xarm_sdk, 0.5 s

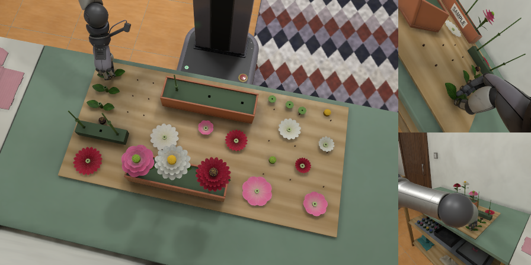R 443 -294 806, 0 0 -100, 98 20 0, 5, tips 13 30 104, 20 46 105, 6 49 106, -8 34 52. Base. Camera 936 134 1859, -31 -8 -95, -22 98 -1
arm.set_servo_cartesian([443.1, -294.3, 806.0, -179.9, 0.2, 101.3])
arm.set_gripper_position(50)
arm.move_thumb(13.1, 30.2, 104.3)
arm.move_index(19.6, 46.1, 105.2)
arm.move_middle(5.6, 49.0, 105.6)
arm.move_ring(-8.5, 34.0, 52.4)
base.move(0.0, 0.0, 0.0)

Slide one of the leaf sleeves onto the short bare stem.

arm.set_servo_cartesian([444.1, -288.6, 849.2, -180.0, 0.2, 100.5])
arm.set_gripper_position(0)
arm.move_thumb(13.7, 35.2, 102.7)
arm.move_index(19.9, 44.7, 104.7)
arm.move_middle(5.3, 45.9, 104.5)
arm.move_ring(-8.5, 34.0, 51.0)
base.move(0.1, 0.1, 0.0)
